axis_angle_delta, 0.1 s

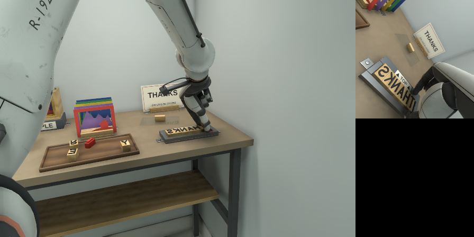R 740 -268 838, 10 -35 -93, 96 29 0, 28, tips 20 32 177, 21 99 178, 10 64 89, -14 60 80, -31 60 72. Camera -68 -178 1125, 95 -1 -31, -2 -100 -4

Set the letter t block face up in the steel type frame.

position: 0.0 0.0 0.4; gripper: 3.0; thumb: 0.0 -0.1 0.0; index: 0.0 0.1 0.0; middle: 0.0 -0.1 0.6; ring: 0.0 -0.1 0.3; little: 0.0 -0.2 0.3
